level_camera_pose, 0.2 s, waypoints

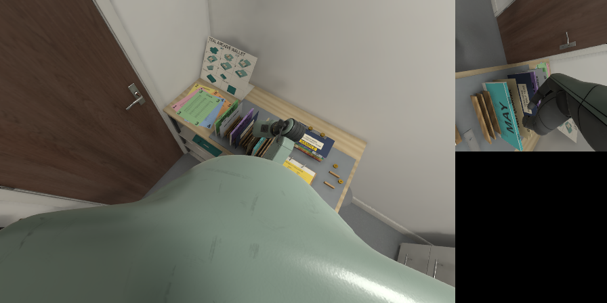R 192 711 446, 32 82 48, -94 20 29, 7, tips 20 37 148, 21 75 150, 8 52 89, -14 48 79. Base. Camera 1737, 0 90 43, 100 0 0
R548678362532582548406520529007t500500500i500500500m500500500r500500500 B500500500

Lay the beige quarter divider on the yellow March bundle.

R545677369530585543409511541008i500499500r500501499
